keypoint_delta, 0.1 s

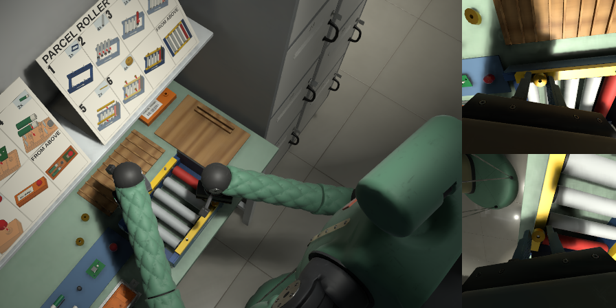R 32 1662 604, 0 100 1, -99 0 16, 31. L -219 1661 600, -1 100 0, 81 1 58, 31. Base. Camera 1742, 5 90 42, 100 -5 0

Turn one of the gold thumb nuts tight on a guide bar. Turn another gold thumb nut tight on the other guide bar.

R501499502504500528496500472 L502499502481501522515500476 B500500500
